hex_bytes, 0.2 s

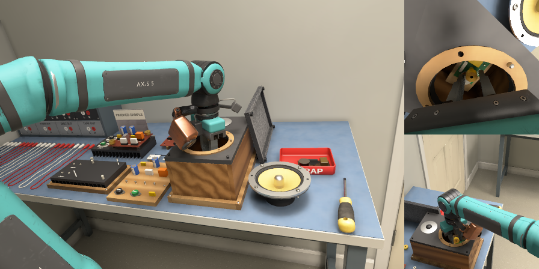R -37 382 677, -8 100 -4, 48 0 -88, 33. Camera 476, -6 42 91, 99 15 0

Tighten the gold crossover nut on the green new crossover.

8038047FF800800800FFF
